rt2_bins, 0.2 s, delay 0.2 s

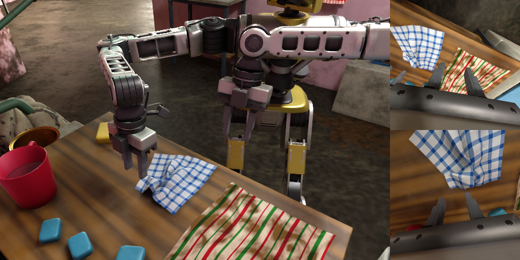R 435 -377 77, 8 -4 -100, 50 87 0, 42. L 368 -137 159, 19 -10 -98, 32 95 -3, 42. Camera 888 -162 547, -79 -12 -60, -13 99 -2

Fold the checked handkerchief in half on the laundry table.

0 128 128 122 128 128 129 238 120 110 100 125 113 106 239
